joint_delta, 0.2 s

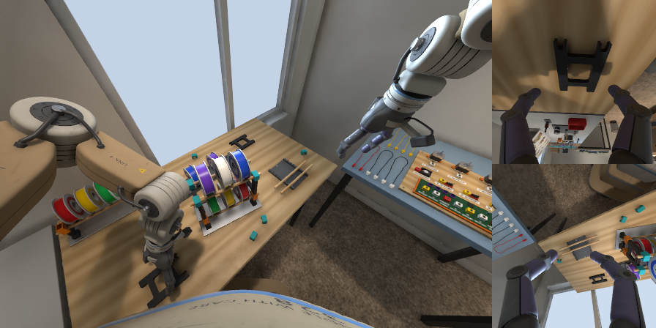R joints 137 33 -121 107 -72 25 53, 417 -272 1106, 17 0 -99, -28 96 -5, 52, tips 0 -34 146, 0 34 147. L joints 91 14 -126 125 -72 1 -113, 177 259 843, -28 30 -91, -66 -75 -4, 109, tips 0 64 146, 0 -62 147. Torso joints 532. Base. Camera 99 1 1400, 67 2 -74, 3 -100 0

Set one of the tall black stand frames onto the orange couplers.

R500500500500500500500501t500500500i500500500 L469479489466509487447501t500501500i500499500 B500500500
